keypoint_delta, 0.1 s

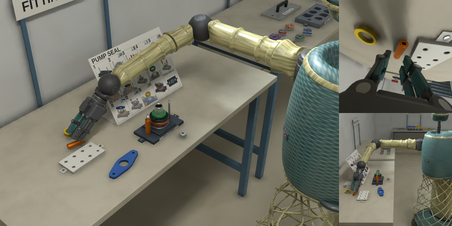R -366 1057 1334, -57 71 -41, 59 0 -81, 34. Base. Camera 1112, 0 58 81, 100 0 0

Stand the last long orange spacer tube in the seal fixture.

R501515499500500500500500500 B500500500
